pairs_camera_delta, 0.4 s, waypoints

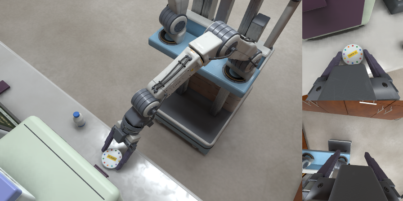R -128 -393 800, -2 54 84, -78 -53 32, 80. L -131 191 765, -47 76 45, -65 -64 40, 71. Camera 767, 2 -54 -84

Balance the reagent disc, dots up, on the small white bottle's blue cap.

R: position x=+0 y=+0 z=+0 | L: position x=+4 y=-35 z=-16 rotation rx=+0.0 ry=+1.4 rz=+2.2 grip=-3
